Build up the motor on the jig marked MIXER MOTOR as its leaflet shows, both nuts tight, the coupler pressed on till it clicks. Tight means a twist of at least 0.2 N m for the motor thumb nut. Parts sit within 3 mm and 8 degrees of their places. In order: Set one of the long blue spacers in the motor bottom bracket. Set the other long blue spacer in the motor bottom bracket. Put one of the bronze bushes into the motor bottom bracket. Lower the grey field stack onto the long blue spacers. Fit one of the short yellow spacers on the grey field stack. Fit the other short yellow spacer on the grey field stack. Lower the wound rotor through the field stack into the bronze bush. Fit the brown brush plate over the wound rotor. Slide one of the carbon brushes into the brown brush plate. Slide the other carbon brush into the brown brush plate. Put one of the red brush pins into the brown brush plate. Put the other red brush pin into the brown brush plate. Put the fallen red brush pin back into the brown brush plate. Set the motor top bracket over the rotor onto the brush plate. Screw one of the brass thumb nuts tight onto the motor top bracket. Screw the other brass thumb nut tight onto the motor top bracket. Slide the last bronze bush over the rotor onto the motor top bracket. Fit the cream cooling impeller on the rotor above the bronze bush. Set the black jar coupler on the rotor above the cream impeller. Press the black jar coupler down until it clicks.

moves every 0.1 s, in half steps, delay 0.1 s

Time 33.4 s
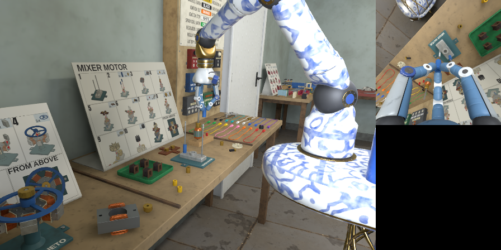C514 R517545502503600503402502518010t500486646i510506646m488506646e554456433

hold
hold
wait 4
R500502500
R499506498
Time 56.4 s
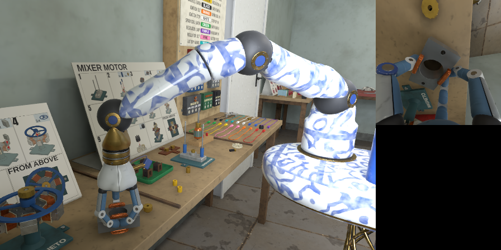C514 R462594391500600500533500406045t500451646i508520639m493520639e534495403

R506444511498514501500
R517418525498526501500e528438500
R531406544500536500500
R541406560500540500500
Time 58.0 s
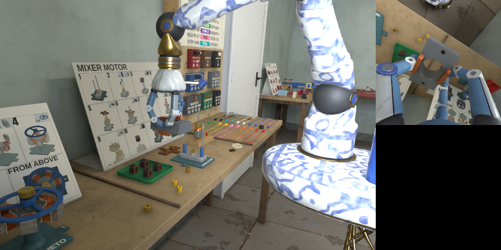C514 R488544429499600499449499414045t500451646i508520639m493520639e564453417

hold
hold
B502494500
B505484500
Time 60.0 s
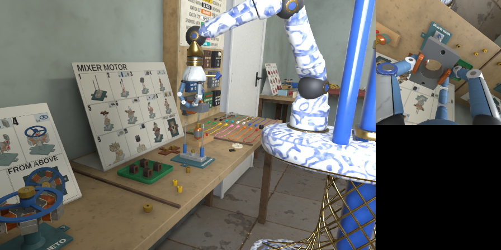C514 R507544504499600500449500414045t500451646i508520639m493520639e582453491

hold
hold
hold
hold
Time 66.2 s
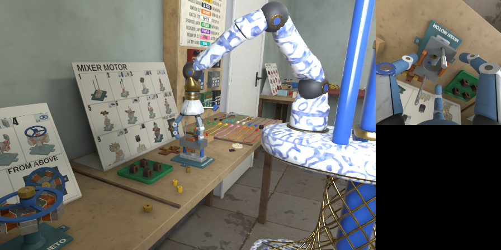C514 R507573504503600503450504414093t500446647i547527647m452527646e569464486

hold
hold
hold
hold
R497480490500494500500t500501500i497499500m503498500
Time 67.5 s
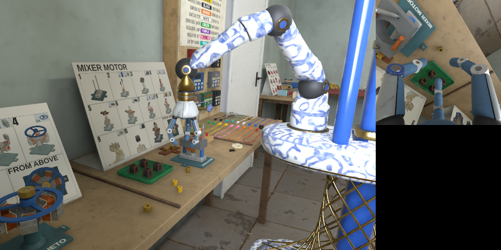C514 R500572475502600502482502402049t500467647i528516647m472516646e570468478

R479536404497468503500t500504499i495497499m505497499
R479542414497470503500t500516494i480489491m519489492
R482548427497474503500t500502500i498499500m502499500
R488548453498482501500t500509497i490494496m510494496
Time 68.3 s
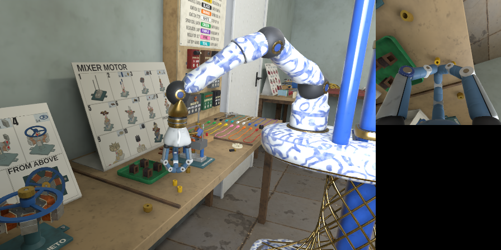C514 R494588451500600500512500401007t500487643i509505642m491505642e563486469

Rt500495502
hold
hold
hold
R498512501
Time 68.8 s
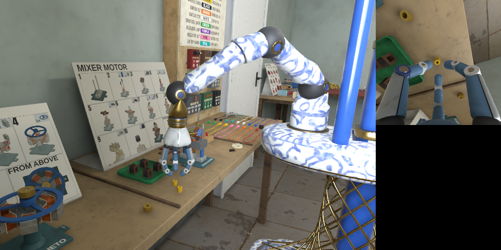C514 R494588451500600500512500401029t500477647i519511647m481511646e563486469

R498526501
R498534501
R498530501
R501524502
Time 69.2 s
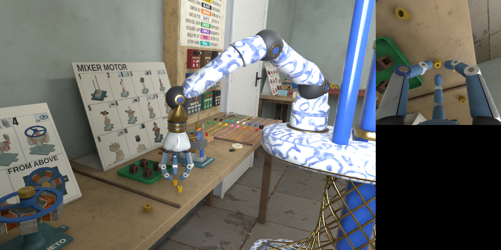C514 R493592452500600500512500401029t500477647i519511647m480511646e561488469

R500518500
R500510500
hold
hold
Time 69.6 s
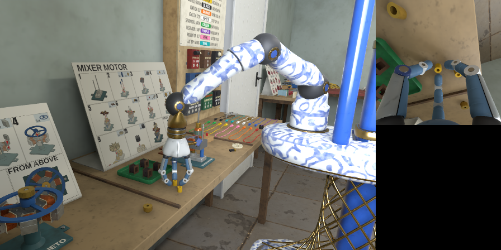C514 R493597452500600500512500401029t500477647i519511647m480511646e560491469

hold
Rt500506500i495497500m504498500
hold
Rt500506500m504497500
Rt500506500i495497500m504497500
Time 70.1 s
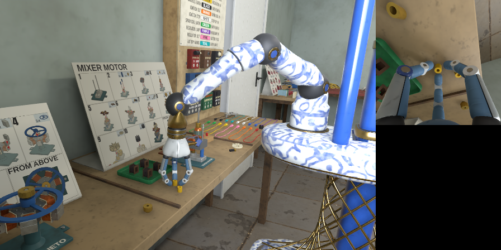C514 R493597452500600500512500401023t500481647i516510647m483510647e560491469

Rt500506500i495497500m504497500
Rt500506500i495497500m504498500
Rt500506500i495497500m505498500
Rt500503499i496498498m503499499
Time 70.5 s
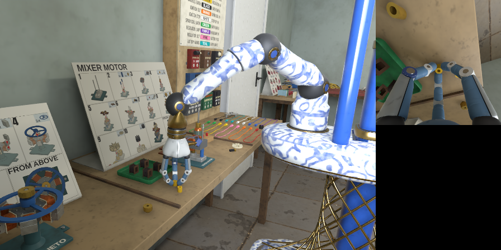C514 R493597452500600500512500401012t500487647i512507647m486508647e560491469

Rt500505497i492495495m507496496
Rt500508495i488493492m511493493
Rt500509495
hold
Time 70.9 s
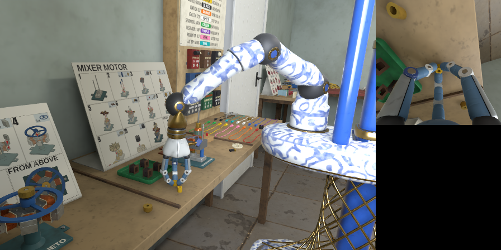C514 R493597452500600500512500401010t500489647i511506647m487507647e560491469

hold
R501476502e507488497
R502452509e513470503
R504434527499498498500e515454516
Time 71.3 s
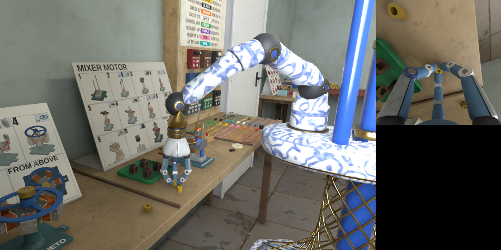C514 R493595452500600500512500401009t500489647i511506647m487507646e561490468

R504430553
R507430569
R509434578500498500500
R508438583
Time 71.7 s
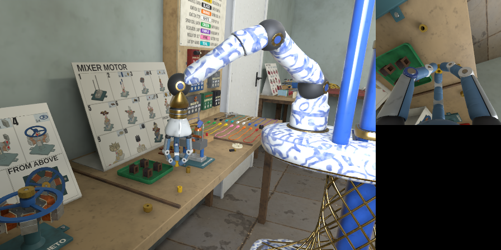C514 R494581461500600499513499401009t500489647i511506647m487507646e564478474

R508440586
R508440586502498499500
R510440585e519460539
R510442582e519466536
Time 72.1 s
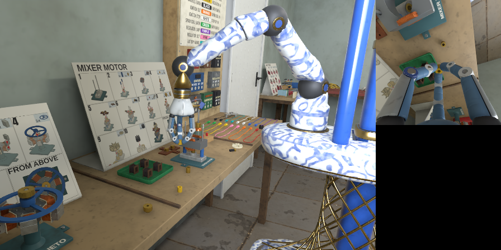C514 R496570477500600499514499401009t500489647i511506647m487507646e568467484

R508442583500498497500e516468539
R510440585e516470541
R508442586i488495494m511493494e516472539
R508456583e512480537
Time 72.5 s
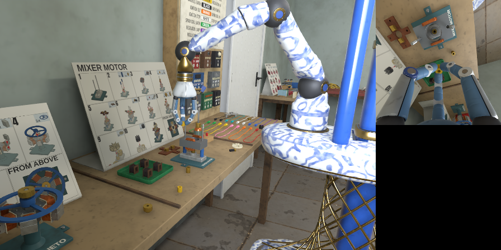C514 R498557495500600499516499401009t500489647i511506647m488507646e572459492

R508476576500498500500e505488532
R506506549
R504526520
R500522503502500499500
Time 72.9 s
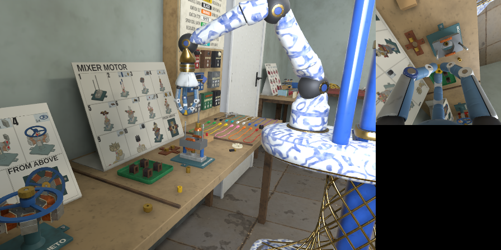C514 R500550512500600498517498401009t500489647i510507647m487507646e574456498

R500508500
hold
R500500500
hold
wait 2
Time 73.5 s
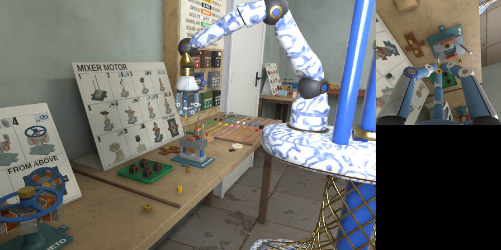C514 R500553512501600499517499401009t500489647i510507647m487507646e573457498

R500502500
R498506501
R498510501
R498510501
R501510502
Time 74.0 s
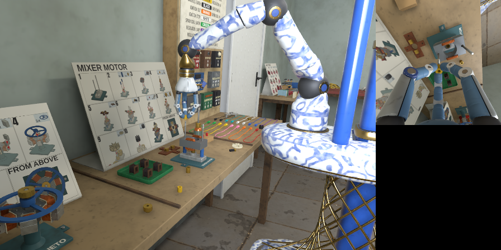C514 R500555513501600499517499401009t500489647i510507647m487507647e572458498

R501510502
R500512500
R500512500
R500510500
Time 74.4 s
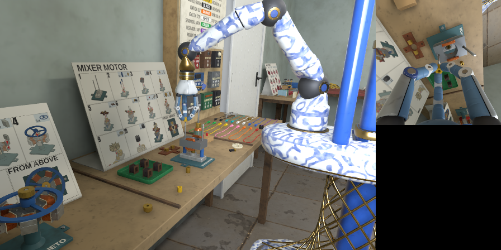C514 R500557513501600499517499401009t500489647i511507647m487507646e571458498

R500510500
R500508500
R500504500
hold
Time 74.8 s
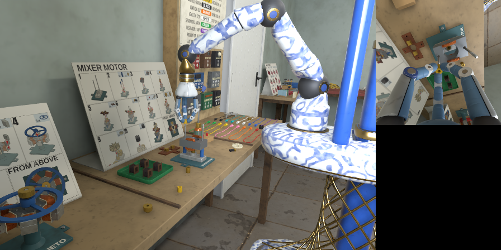C514 R500559513501600499517499401009t500489647i511507647m487507646e570459498

Ri489494494m512494494
hold
R500508500
R500524500
R500542500
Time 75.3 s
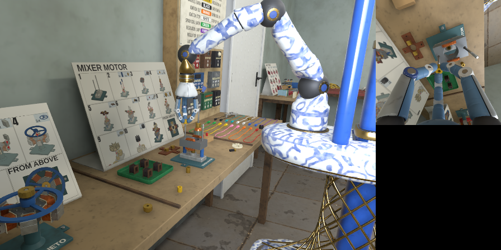C514 R500560513501600499517499401009t500489647i511506647m488507647e570459498

R500556500
R500558500
R500546500e481520492
R500528500
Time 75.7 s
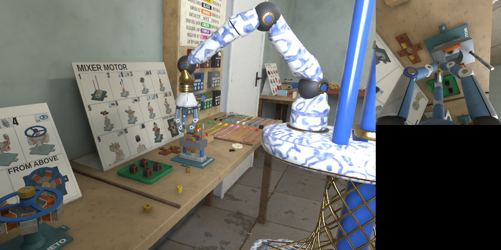C514 R500569513501600499517499401009t500489647i511506647m488507646e566463498

hold
hold
hold
R500502500t500506497i491497495m508495495
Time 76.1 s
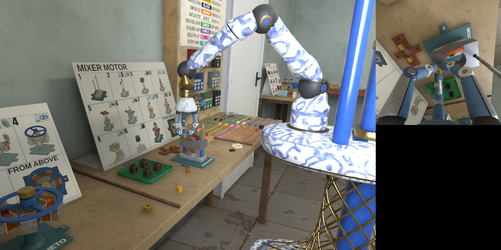C514 R500574513501600499516499401009t500489647i511506647m488507646e565465497

Rt500502499i497499499m503498499
Rt500499500i501500500m499500500
Rt500499500i501500500m499501500
Rt500498500i502501500m498501500
R500498500t500498500i502501500m498501500
R500474500t500493500i505503500m495503500
R500446500t500491500i507504500m493504500
R502422499m496502500
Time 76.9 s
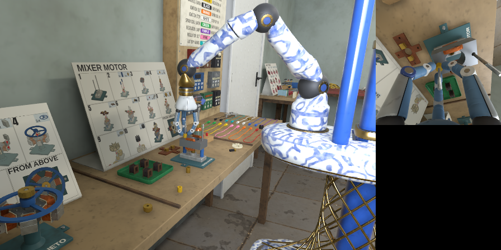C514 R500572513501600499517499401016t500485647i514508647m485509647e565464497

R501410489i503502500
R499426457
R498456427e520494468
R497498407500502500500
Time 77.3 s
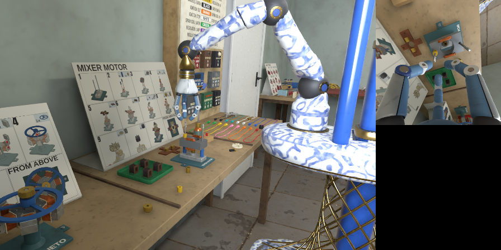C514 R500555507500600499517499401029t500478647i519511647m481511647e572458497

R498528402
R499542400500502500500
R499544400
R498544399500502500500
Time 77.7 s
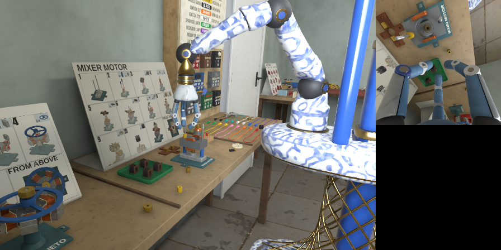C514 R499560486501600500515500401029t500478647i519511647m481511647e572461488

R498544402e491536448
R498544402498502501500
R498544402
R499544403
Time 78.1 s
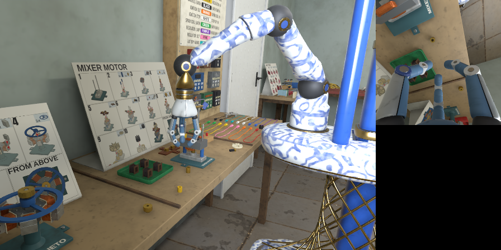C514 R499570465501600500514500401029t500478647i519511647m481511647e570469478

R499546403498502501500
R499550413
R499554426
R499552452e492548468
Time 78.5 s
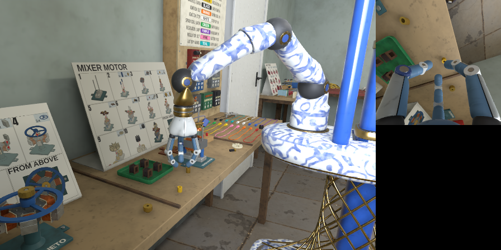C514 R498580446501600500512500401029t500478647i519511647m481511647e567479469

R500546477e495534478
R501526494e497516493
R500508500e499504498
R500500503501502502500e501498502
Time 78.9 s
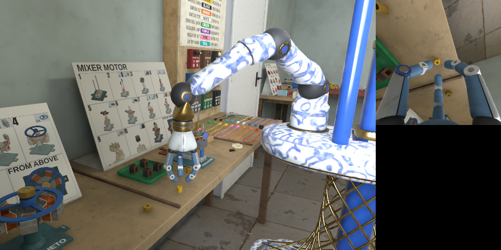C514 R498588441500600500512500401029t500478647i519511647m481511647e566487464

Re500498500
R500498500500500500500
hold
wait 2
R500514500
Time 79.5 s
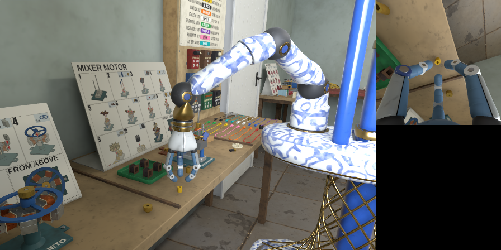C514 R498588441500600500512500401029t500478647i519511647m481511647e566487464

R500528500
R498532501
R498530501
R500524500
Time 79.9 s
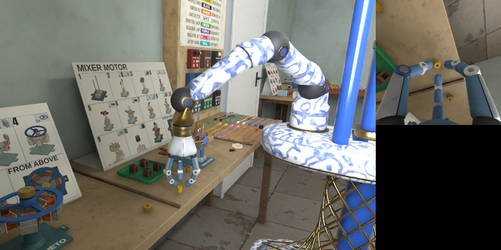C514 R498593441500600500512500401029t500478647i519511647m481511647e565489464

R500518500
hold
R500502500
R500500500
